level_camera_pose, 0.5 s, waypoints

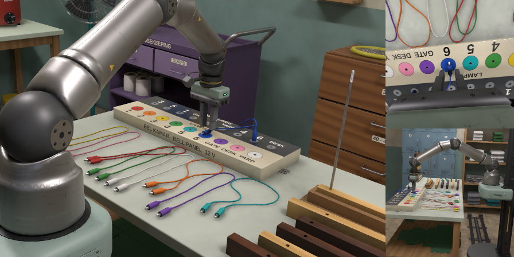R 74 502 1294, 1 100 -1, -73 1 68, 25. Camera 573, 2 37 93, 100 -6 0
R519625573501600499427501568025

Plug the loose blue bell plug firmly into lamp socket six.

R518630573
